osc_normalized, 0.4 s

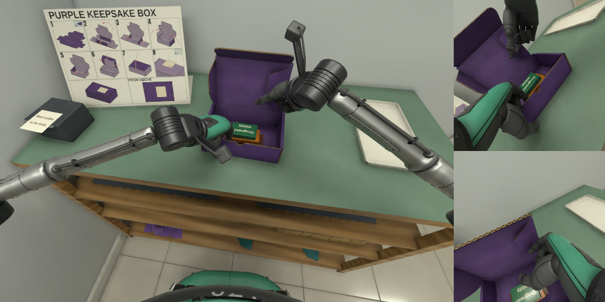R 557 -81 137, 40 61 -68, 67 -71 -24, 28, tips 15 17 125, 15 77 125, 6 43 75, -10 40 66, -22 39 60. L 458 36 46, 13 -8 -99, -84 52 -15, 25, tips 15 -19 124, 16 -75 126, 6 -43 73, -10 -40 66, -22 -39 60. Base. Head 3 47. Camera 116 4 471, 61 3 -79, 5 -100 0

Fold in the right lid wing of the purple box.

[-0.327, -0.170, 0.062, -0.167, 0.051, 0.243, 0.02, 0.000, -0.033, -0.003, -0.001, 0.070, -0.006, 0.000, 0.000, 0.000, 0.000, 0.000, 0.000, 0.000, 0.000, 0.000, 0.000, 0.000, 0.000, 0.000, 0.000, 0.000, 0.47, 0.000, 0.000, 0.000, 0.000, 0.000, 0.000, -0.004, 0.006, -0.002, 0.000, 0.000, 0.000, 0.000, 0.000, 0.000, 0.000, 0.000, 0.000, 0.000, 0.000]
